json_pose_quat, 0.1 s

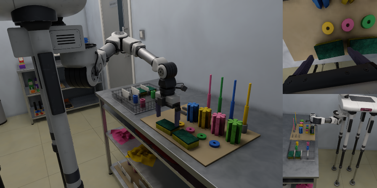R 558 -118 67, 0 1 -100, 8 -100 -1, 110. Base. Camera 66 -739 471, 47 81 -33, 85 -52 -5
{"arm": {"position": [0.558, -0.118, 0.067], "rotation": [0.003, -0.999, -0.041, 0.001], "gripper": 0.110}, "base": [0.000, 0.000, 0.000]}

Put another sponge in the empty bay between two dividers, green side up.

{"arm": {"position": [0.560, -0.117, 0.050], "rotation": [-0.002, -0.999, -0.041, -0.002]}}
